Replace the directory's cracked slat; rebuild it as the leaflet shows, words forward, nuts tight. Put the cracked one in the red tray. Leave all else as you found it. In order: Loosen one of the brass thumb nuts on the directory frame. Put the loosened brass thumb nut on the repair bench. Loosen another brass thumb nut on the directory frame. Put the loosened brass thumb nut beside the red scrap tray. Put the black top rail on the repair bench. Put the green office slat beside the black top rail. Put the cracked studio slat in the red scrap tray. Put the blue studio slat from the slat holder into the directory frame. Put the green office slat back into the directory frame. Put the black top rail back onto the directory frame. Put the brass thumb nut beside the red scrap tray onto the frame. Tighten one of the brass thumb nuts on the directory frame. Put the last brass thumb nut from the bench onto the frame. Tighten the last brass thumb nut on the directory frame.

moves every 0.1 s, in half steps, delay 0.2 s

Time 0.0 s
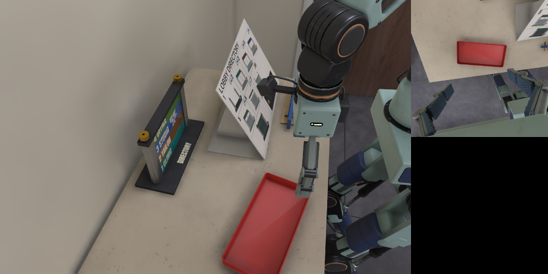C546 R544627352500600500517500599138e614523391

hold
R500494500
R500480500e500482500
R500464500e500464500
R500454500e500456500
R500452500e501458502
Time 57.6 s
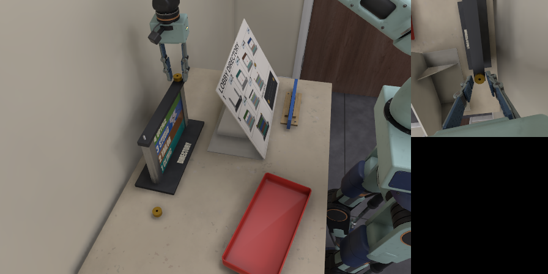C546 R474646461500600500402500520037e549553423

R500500500500614500500
R500500500500614500500
R500502500500614500500
R500502500500616500500
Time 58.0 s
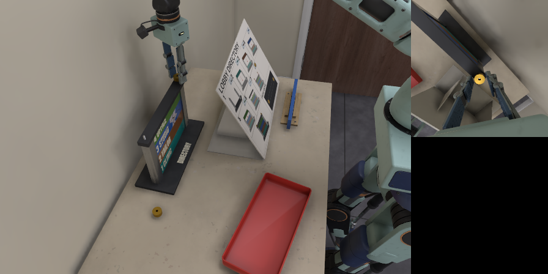C546 R474646461500600500439500579037e548553420

R500500500500616500500
R500500500500612500500
R500500500500612500500
R500500500500614500500
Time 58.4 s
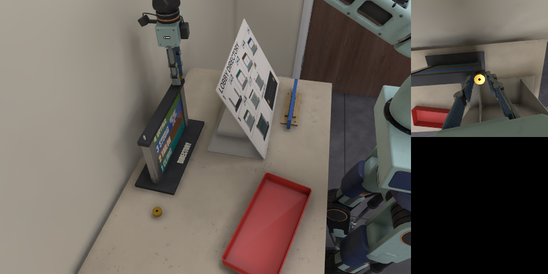C546 R474647461500600500522500598037e545553416

R500500500500614500500
R501502502500616500500
R500502500500614500500
R500500500500614500500
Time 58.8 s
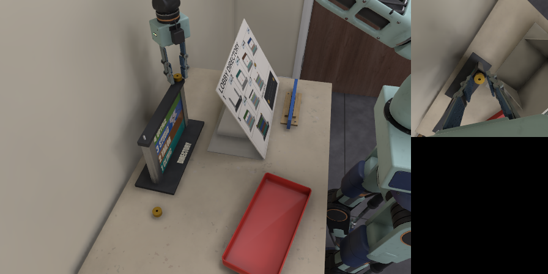C546 R474646461500600500589500546037e543554412

R500500500500614500500e486514478
R500500500500608500500
R497500499500590500500
R500500500500566500463
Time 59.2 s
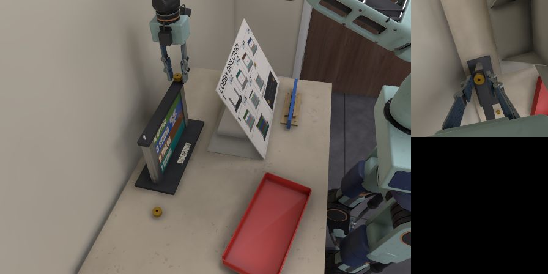C546 R474647461500600500593500462037e541557408

R501502502502534499500
R501502502502510499500
R500500500
hold
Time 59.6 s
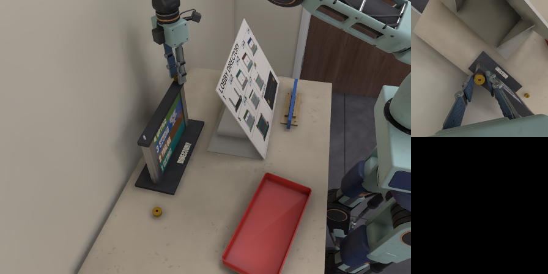C546 R474647461500600500563500422029e539558406

hold
R500500500500496500500
R500498500500476500500
R500498500500450500500
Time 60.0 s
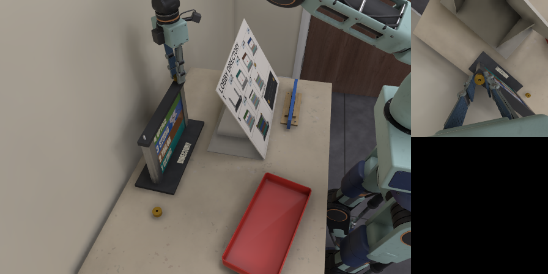C546 R474647461500600500562500422025e539558405

R500498500498420501500
R500498500498396501500
R500498500500384500500
R500498500499386498500
